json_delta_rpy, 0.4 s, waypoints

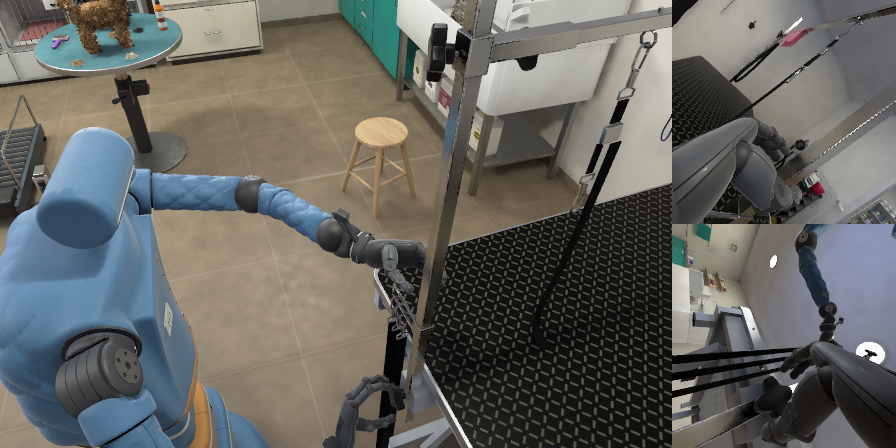R 558 -260 896, 100 6 0, -4 65 76, 73, tips 16 3 124, 28 92 125, 6 93 125, -16 88 122. L 619 -233 1251, 7 -100 1, -100 -7 -1, 46, tips 17 -17 123, 26 -79 125, 6 -79 124, -15 -76 121. Camera 305 -770 1957, 20 71 -68, 96 -28 -1

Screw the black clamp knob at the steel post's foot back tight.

{"right": {"position": {"x": -64.5, "y": -3.7, "z": -0.6}, "rotation": {"roll": 0.0, "pitch": -0.1, "yaw": 0.0}, "grip": 0.83, "thumb": {"thumb_x": 0.5, "thumb_y": -5.5, "thumb_z": -0.1}, "index": {"index_x": 0.5, "index_y": 2.6, "index_z": -0.1}, "middle": {"middle_x": 0.0, "middle_y": 1.0, "middle_z": 0.0}, "ring": {"ring_x": -1.0, "ring_y": 7.0, "ring_z": -0.3}}, "left": {"position": {"x": -3.9, "y": 66.1, "z": 0.1}, "grip": 0.60, "thumb": {"thumb_x": 0.0, "thumb_y": 7.2, "thumb_z": -0.1}, "index": {"index_x": 0.5, "index_y": -4.6, "index_z": 0.4}, "middle": {"middle_x": 0.0, "middle_y": -4.4, "middle_z": 0.5}, "ring": {"ring_x": -0.6, "ring_y": -8.1, "ring_z": 0.1}}}
